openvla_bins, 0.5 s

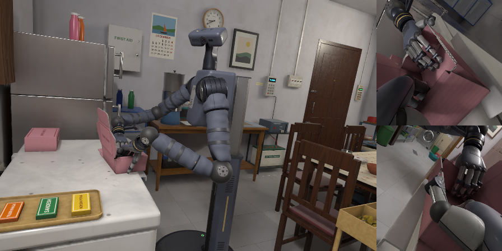R -338 167 1250, 2 100 -9, 41 -9 -91, 3, tips 75 89 54, 20 106 124, 3 109 125, -12 106 122, -32 102 103. L -269 184 1063, -41 90 14, 46 34 -82, 40, tips 15 -20 124, 21 -75 125, 4 -74 125, -13 -74 121, -27 -76 109. Base. Camera 1281, 10 -98 -19

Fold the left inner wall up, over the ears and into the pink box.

128 124 125 123 128 128 0 128 128 129 130 128 128 128 126 128 128 128 128 128 128 128 128 128 128 128 128 128 100 128 128 128 128 129 128 128 128 128 128 128 128 128 128 128 128 128 128
